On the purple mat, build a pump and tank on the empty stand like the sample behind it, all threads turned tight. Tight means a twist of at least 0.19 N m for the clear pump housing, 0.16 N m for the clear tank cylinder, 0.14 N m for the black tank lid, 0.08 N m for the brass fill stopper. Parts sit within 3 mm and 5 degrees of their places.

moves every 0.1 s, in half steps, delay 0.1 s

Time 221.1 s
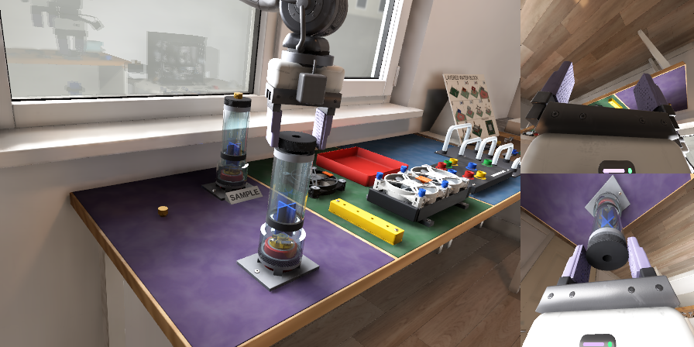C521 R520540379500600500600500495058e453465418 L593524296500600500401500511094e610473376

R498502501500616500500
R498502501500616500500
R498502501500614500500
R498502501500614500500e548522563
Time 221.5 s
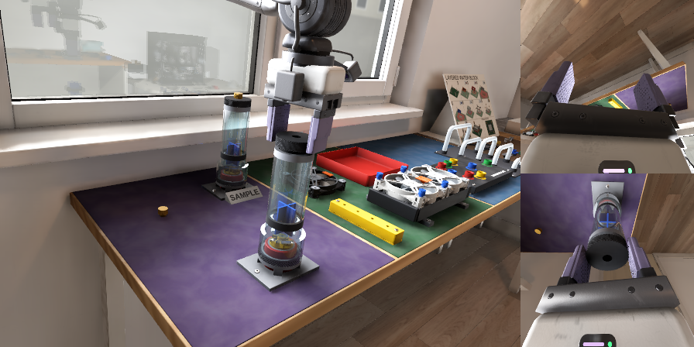C521 R520540379500600500563500423058e461470431 L594524296500600500401500511094e610474376

R498502501500614500500
R498502501500614500500
R498502501500614500500
R498502501500614500500e579518561
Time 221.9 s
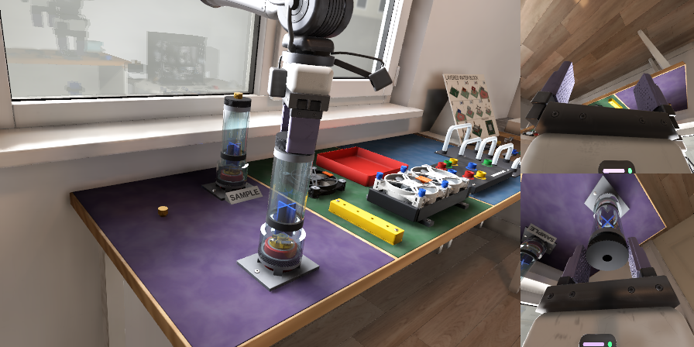C521 R520540379500600500485500401058e473474444 L593524296500600500401500511094e610474376

R499502502500614500500
R499502502501614502500
R499502502501614502500
R499502502500614500500
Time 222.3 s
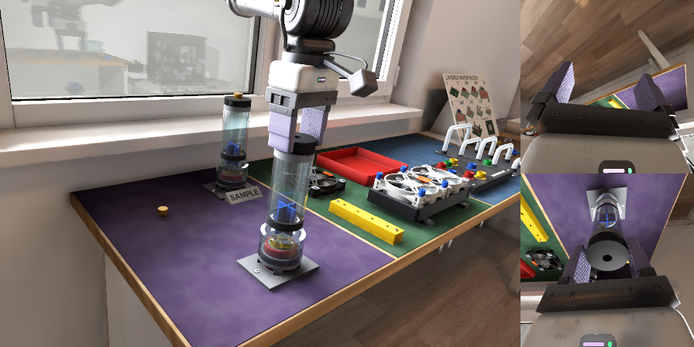C521 R520540379500600500417500444058e492477454 L593524296500600500401500511094e610474376

R499502502500614500500
R499502502500614500500
R499502502502614499500
R499502502502614499500
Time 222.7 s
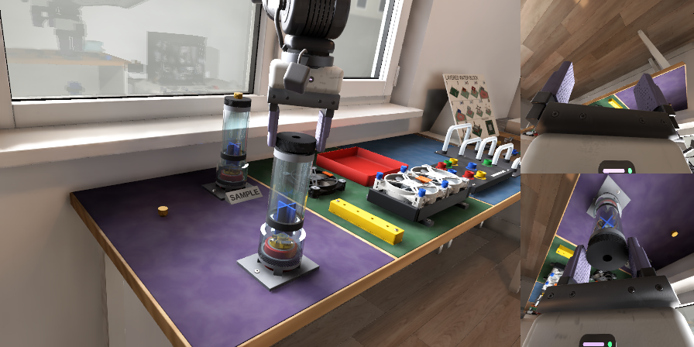C521 R520540379500600500403500524058e515477459 L593524296500600500401500511094e610474376

R499502502500606500500e584488498
R499502502500568500500e539494498
R499502502500526500500
hold
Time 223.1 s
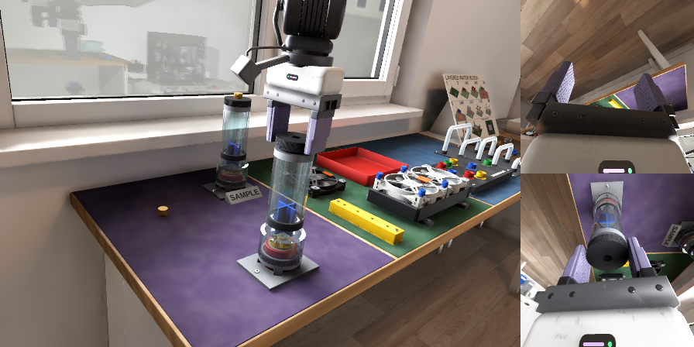C521 R520540379500600500427500569058e526475459 L593524296500600500401500511094e610474376

hold
R501500502500500500500
hold
hold
hold
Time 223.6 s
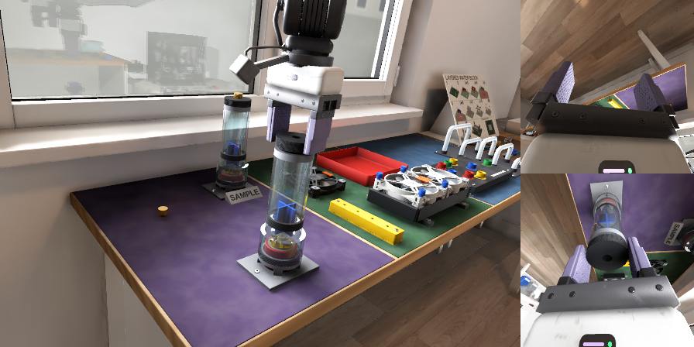C521 R520540379500600500428500570058e526475459 L593524296500600500401500511094e610474376

R499500502500498500512
hold
hold
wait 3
R503498495500496500500
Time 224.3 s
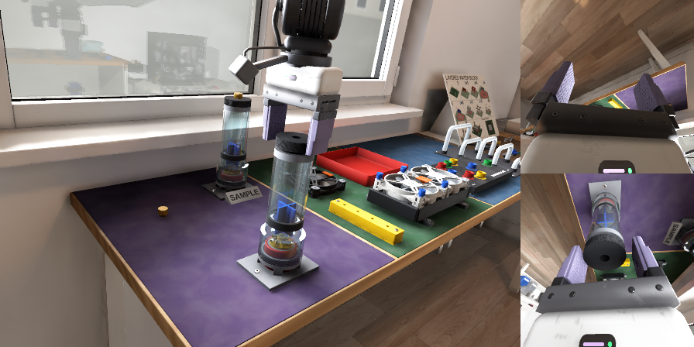C521 R519540380500600500428500569070e526475459 L593524296500600500401500511094e610474376

R501500498500458500500
R500500500500410500500
R498500501500384500500
R499498498500380500500
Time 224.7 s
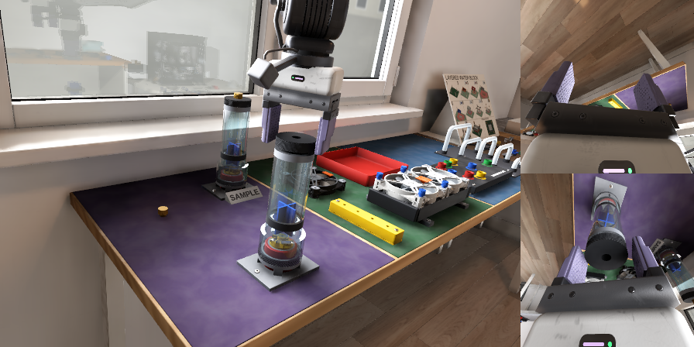C521 R519540380500600500403500523070e511477459 L593524296500600500401500511094e610474376

R501500498500378500500
R500500500500378500500
R498500501502380499500
R500500500501380498500
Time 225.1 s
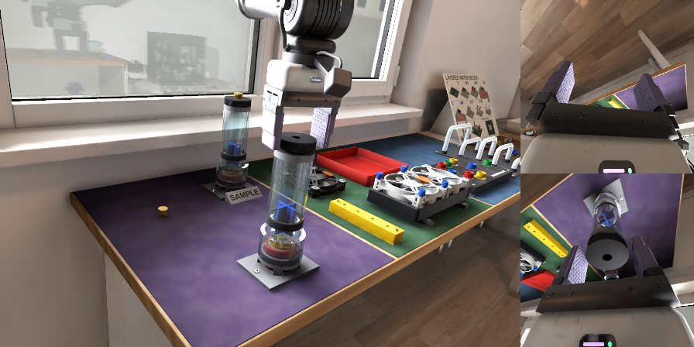C521 R520540380499600500421499439070e487477452 L593524296500600500401500511094e610474376

R500500500499380498500
R500500500499380498500
R500500500500380500500
R499500498500380500500
